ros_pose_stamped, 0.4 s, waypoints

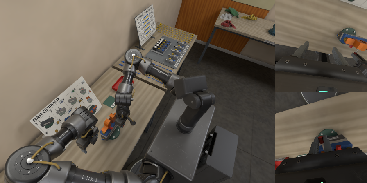R 371 -42 935, 0 0 -100, -4 100 0, 17. L 421 190 1036, 0 0 -100, 4 -100 0, 79. Base. Camera 103 384 1886, 26 -59 -76, -86 -50 9
right_pose: {position: {x: 0.3707, y: -0.0423, z: 0.9351}, orientation: {x: 0.019, y: -1.000, z: 0.000, w: 0.001}}
right_gripper: {position: 0.0165}
left_pose: {position: {x: 0.4214, y: 0.1897, z: 1.0364}, orientation: {x: -1.000, y: -0.018, z: -0.002, w: 0.000}}
left_gripper: {position: 0.0795}
base: {forward: 0.0000, left: 0.0000, turn_left: 0.000}

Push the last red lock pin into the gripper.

right_pose: {position: {x: 0.3801, y: -0.0418, z: 0.9355}, orientation: {x: 0.019, y: -1.000, z: -0.001, w: 0.001}}
right_gripper: {position: 0.0097}
left_pose: {position: {x: 0.4217, y: 0.2104, z: 1.0276}, orientation: {x: -1.000, y: -0.017, z: -0.002, w: 0.000}}
